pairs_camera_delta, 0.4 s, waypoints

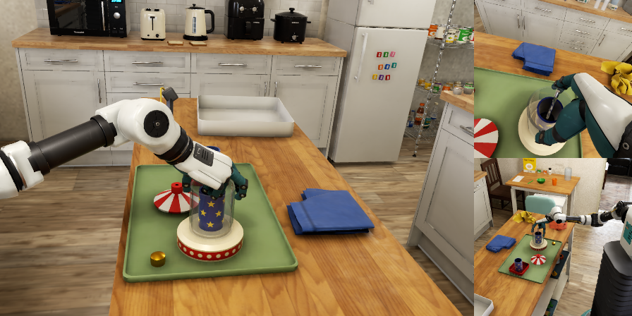R -49 64 827, -3 65 76, 100 7 -1, 89, tips 16 -4 124, 23 100 125, 6 100 125, -10 43 56, -22 42 51. Base. Camera 535, 6 -91 -41

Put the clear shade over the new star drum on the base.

position x=+0 y=-35 z=-13 rotation rx=+0.1 ry=-0.4 rz=-0.3 grip=-13 thumb thumb_x=-1 thumb_y=+12 thumb_z=+1 index index_x=+0 index_y=-8 index_z=+1 middle middle_x=+0 middle_y=-8 middle_z=+0 ring ring_x=+0 ring_y=-3 ring_z=+10 little little_x=+1 little_y=-3 little_z=+9 | base forward=+0 left=+0 turn_left=+0.0
